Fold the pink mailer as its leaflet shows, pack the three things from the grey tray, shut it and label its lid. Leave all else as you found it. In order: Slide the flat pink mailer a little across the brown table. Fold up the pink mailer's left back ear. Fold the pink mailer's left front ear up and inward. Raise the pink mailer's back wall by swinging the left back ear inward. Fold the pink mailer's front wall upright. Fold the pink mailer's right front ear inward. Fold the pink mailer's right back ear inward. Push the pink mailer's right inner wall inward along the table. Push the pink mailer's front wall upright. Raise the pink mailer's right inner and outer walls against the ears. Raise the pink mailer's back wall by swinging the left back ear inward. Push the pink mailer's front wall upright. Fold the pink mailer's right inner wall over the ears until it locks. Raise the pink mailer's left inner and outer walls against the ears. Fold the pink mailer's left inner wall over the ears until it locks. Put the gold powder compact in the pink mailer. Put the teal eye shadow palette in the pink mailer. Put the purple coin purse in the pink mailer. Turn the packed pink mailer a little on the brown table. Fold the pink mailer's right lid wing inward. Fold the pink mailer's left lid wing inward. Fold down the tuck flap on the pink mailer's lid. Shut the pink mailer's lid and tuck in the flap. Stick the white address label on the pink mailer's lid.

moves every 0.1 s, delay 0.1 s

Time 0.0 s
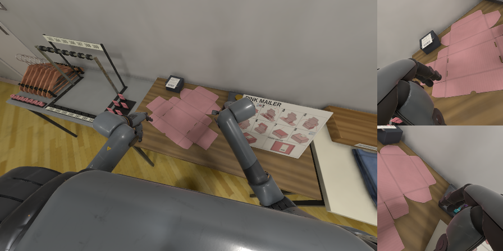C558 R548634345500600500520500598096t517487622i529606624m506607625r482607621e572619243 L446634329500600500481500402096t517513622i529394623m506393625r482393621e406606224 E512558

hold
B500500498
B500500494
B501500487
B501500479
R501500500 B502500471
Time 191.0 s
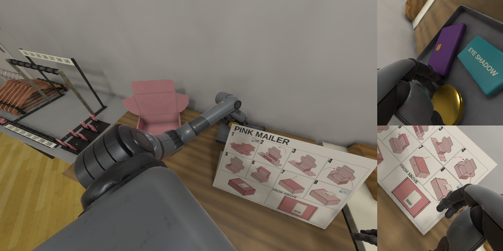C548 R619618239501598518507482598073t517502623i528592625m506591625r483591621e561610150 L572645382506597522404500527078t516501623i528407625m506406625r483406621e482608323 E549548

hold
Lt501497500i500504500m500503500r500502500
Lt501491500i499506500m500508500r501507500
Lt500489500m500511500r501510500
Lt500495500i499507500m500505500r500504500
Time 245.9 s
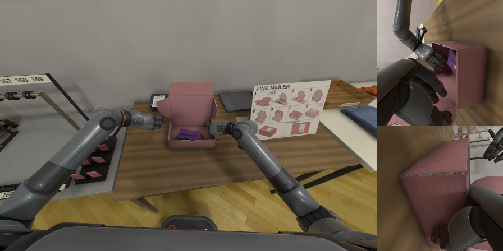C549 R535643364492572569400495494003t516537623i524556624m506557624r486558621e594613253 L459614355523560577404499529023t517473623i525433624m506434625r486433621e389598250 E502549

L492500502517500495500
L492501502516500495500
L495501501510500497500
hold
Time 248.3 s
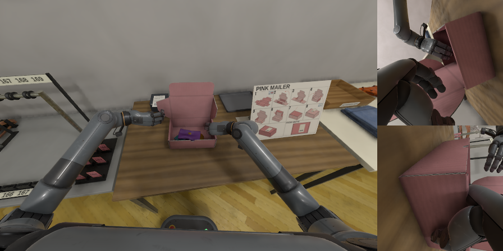C549 R535643364492572569400495494003t516537623i524556624m506557624r486558621e594613253 L459614367536536586408500539044t517484623i526423625m506423625r485423621e396604252 E502549

L504501513501503500500t500506500i501494500m500494500r499494500
L504501514500503500500t500502500i500498500m500498500r500498500
L504501514500503499500t500506500i501494500m500494500r499494500
L506501513500503500500
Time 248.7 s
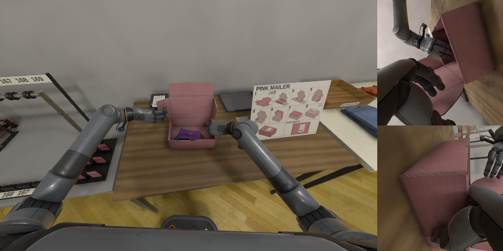C549 R535643364492572569400495494003t516537623i524556624m506557624r486558621e594613253 L461614372541535584410499544054t517488623i527418625m506418625r484418621e398604259 E502549

L518502507500498500500
L529501500500491500500
L524501495500486500500
L512500492500483500500
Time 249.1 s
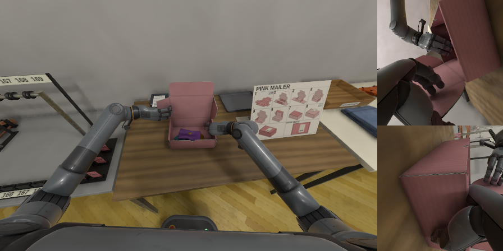C549 R535643364492572569400495494003t516537623i524556624m506557624r486558621e594613253 L468614375538534586409500541062t517492623i527414625m506414625r484414621e401605262 E502549

L507501491501482500500
L507500491501481500500
L507500491501481500500t501497501
L507500492501481499500t501496501
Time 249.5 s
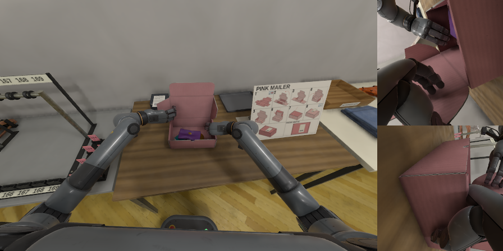C549 R535643364492572569400495494003t516537623i524556624m506557624r486558621e594613253 L471614372515534593401499516065t516495623i527414625m506414625r484414621e404611254 E502549

L508500492500482500500t501495501
L512500490500484500500
L522499485500493500500i500502500m500501500r500505500e539515482
L531499481500504500500t500493500i500505500m500502500r501506500e517506489
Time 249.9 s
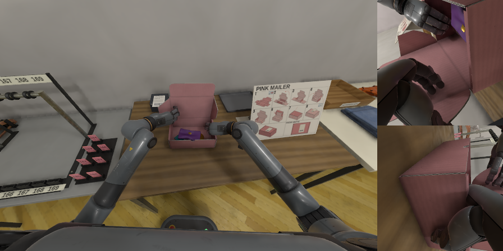C549 R535643364492572569400495494003t516537623i524556624m506557624r486558621e594613253 L473614368491534594400500490064t517495624i527414625m506414625r484414621e423622244 E502549

L531500484500512500500t500488500i499507500m500503500e491497501
L528501490500517500500e474491513
L529501500499519500500t500502500i500496500m500498500r500495500
L531501510499517500500
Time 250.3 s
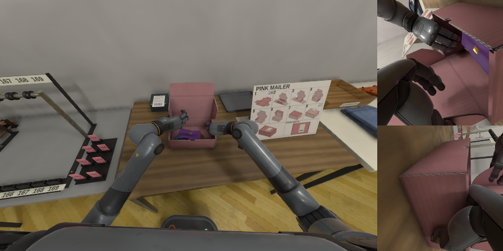C549 R535643364492572569400495494003t516537623i524556624m506557624r486558621e593613253 L485613361504533594400500504054t517489624i527420625m506416625r484419621e422622244 E502549

L529501526500510500500t500506499
L522501533
L505501509499500500500
L487501479499497500500t500497500e497506473
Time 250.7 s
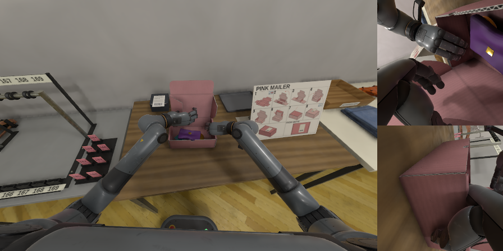C549 R535642364492572569400495494003t516537623i524556624m506557624r486558621e594613253 L497613370519533592402500520066t517497623i527415625m506414625r484414621e419617260 E502549

Rt505532484 L471501472500492500500t500497500e498509457
L466500481500488500500t500497500
L477499486495486500500
L491497486490487499500
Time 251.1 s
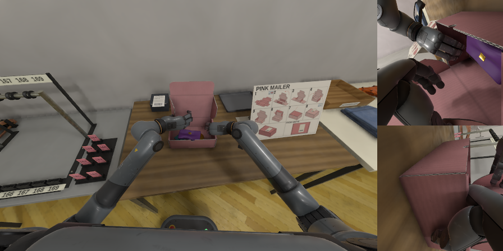C549 R535643365492572569400495494003t516537623i524556624m506557624r486558621e594613254 L488613361509534594400500510063t517494623i527414625m506414625r484414621e419620246 E502549

L501495485487487498500
L505495485486488498500
L508494487486488497500e526505502
L509493490486487496500e518502509
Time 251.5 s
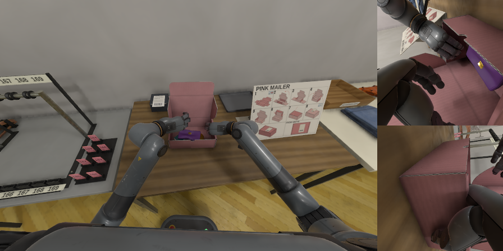C549 R535643364492572569400495494003t516537623i524556624m506557624r486558621e593613253 L485612354494550587400503491062t517493623i527414625m506414625r484414621e431624241 E502549

L510491494487487494500e514501515
L512490499489487493500e512500520
L513489504490487492500e512499524
L513488507491486491500e512497525
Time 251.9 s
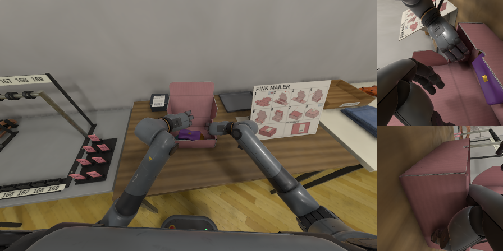C549 R535643364492572569400495494003t516537623i524556624m506557624r486558621e593613253 L489609350483566573404508471062t517493623i527414625m506414625r484414621e438625247 E502549

L513489508491486491500e512496526
L513488508491487491500e512495526
L513488507492487490500e511494524
L512488507493486490500e509493522
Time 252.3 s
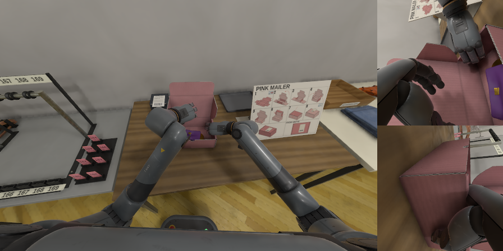C549 R535643364492572569400495494003t516537623i524556624m506557624r486558621e593613253 L495604352479578560414515451062t517493623i527414625m506414625r484414621e443623258 E502549

L509488507495486490500e506494519
L506488506497486489500e503495515
L503489505499486488500e500496511
L501490504500486488500e497497508
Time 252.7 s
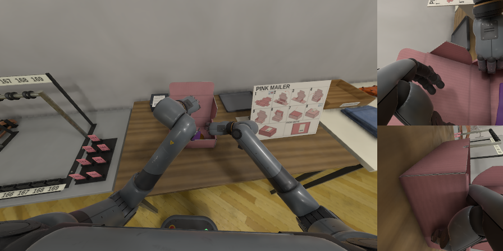C549 R535643364492572569400495494003t516537623i524556624m506557624r486558621e593613253 L499599354481585549429523433062t517493623i527414625m506413625r484414621e446620266 E502549

L500490504502486488500e495497506
L500490504503486489500e494497505
L499490503503485489500e494497505
L498491503503486489500e494497506
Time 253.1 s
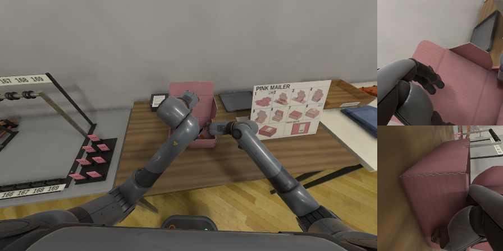C549 R535643364492572569400495494003t516537623i524556624m506557624r486558621e593613253 L499594355486587547450535421062t517493623i527414625m506413625r484414621e444619269 E502549

L498491503503486488500e495497507
L499491503503486488500e496496508
L499490503503486489500e497495509
L499491503503487490500e498495509
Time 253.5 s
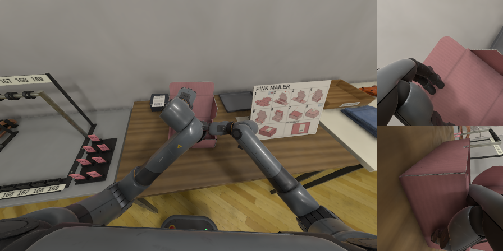C549 R535643364492572569400495494003t516537623i524556624m506557624r486558621e593613253 L498590356491587549475546415062t517493623i527414625m506413625r484414621e442618272 E502549

L500495503502492493500e499497506
hold
hold
hold
